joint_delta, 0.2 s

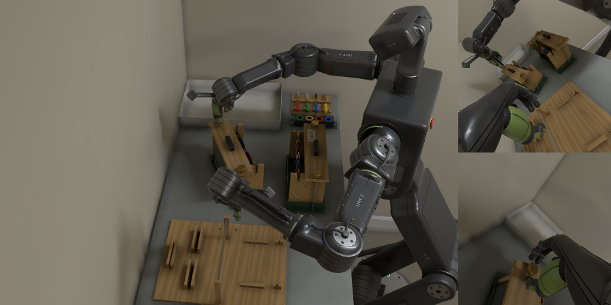R joints 89 -7 -91 51 -123 106 -64, 591 -5 174, 0 0 -100, 48 -88 0, 30, tips 14 24 124, 24 69 125, 6 70 125, -10 40 62, -22 40 56. L joints 119 93 -107 102 125 -87 -66, 340 408 244, 0 1 -100, -20 98 1, 31, tips 15 -24 124, 23 -70 125, 6 -69 125, -10 -40 66, -21 -39 59. Torso joints 447. Base. Camera -61 1376 1390, 30 -68 -67, -92 -40 -1

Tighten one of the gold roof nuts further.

R495573504633468445414499t500500500i500500500m500499500r500500502l501499503 L492501503502499504498500t500500500i500500500m500500500r500500500l500500499 T503 B500500500
